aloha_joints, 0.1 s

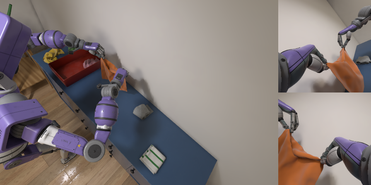R joints 81 65 -45 112 46 -34 34, 619 -222 285, 61 23 -76, 70 28 65, 0, tips 16 38 125, 21 49 125, 4 47 126, -13 47 122. L joints 104 40 -72 97 78 -23 3, 619 -17 286, 39 -53 -76, -45 60 -66, 0, tips 15 -43 124, 21 -54 126, 3 -48 124, -12 -47 121. Torso joints 419. Base. Camera 180 -614 1000, 49 26 -83, 67 -73 16
[1.822, 0.698, -1.253, 1.692, 1.367, -0.402, 0.058, 0.00, 0.015, -0.043, 0.124, 0.021, -0.054, 0.126, 0.003, -0.048, 0.124, -0.012, -0.047, 0.121, 1.414, 1.138, -0.784, 1.960, 0.806, -0.589, 0.586, 0.00, 0.016, 0.038, 0.125, 0.021, 0.049, 0.125, 0.004, 0.047, 0.126, -0.013, 0.047, 0.122, 0.419, 0.000, 0.000, 0.000]

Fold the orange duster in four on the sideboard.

[1.812, 0.657, -1.261, 1.605, 1.445, -0.388, -0.052, 0.00, 0.020, -0.076, 0.105, 0.019, -0.030, 0.115, 0.005, -0.041, 0.120, -0.012, -0.047, 0.121, 1.420, 1.089, -0.803, 1.882, 0.804, -0.571, 0.552, 0.00, 0.020, 0.075, 0.106, 0.018, 0.027, 0.114, 0.005, 0.037, 0.119, -0.013, 0.047, 0.122, 0.419, 0.000, 0.000, 0.000]
